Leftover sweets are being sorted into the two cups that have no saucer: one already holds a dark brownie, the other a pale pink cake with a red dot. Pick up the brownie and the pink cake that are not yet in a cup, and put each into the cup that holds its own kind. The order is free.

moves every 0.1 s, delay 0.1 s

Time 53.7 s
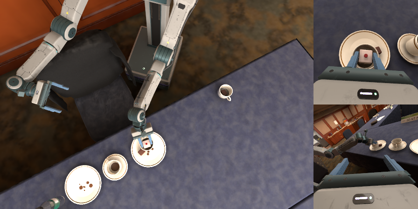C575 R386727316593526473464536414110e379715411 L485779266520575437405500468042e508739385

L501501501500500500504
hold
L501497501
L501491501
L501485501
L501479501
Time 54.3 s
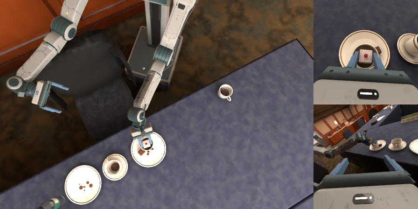C575 R386727315593526473464536414110e379715411 L485778266521575438405500468043e508739385

L501479501
L501483501
L501488501
hold
L501496501
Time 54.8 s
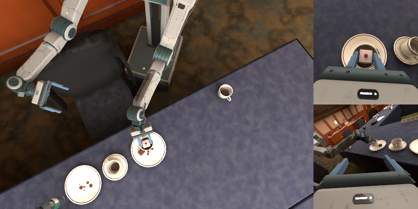C575 R386727316593526473464536414110e379715411 L485772266520575438405500468044e508739385

hold
hold
L511498501
L521498500
L536498498
L546497497500499500500
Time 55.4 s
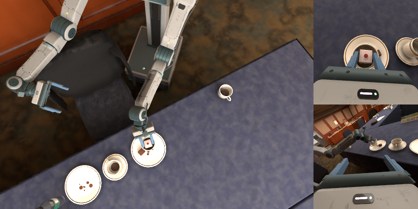C575 R386727316593526473464536414110e379715411 L491772266521575438405500468044e511741385

L554498497
L557498497500498500500
L558498496
L558498496500498500500
L558498496499498500500
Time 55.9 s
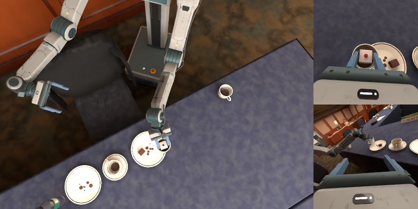C575 R386727316593526473464536414110e379715411 L514772264522576438406500467044e526745384

L558497497499498500500
L558498497500498499500
L558497497500497499500
L557497497
L557498497499498500500
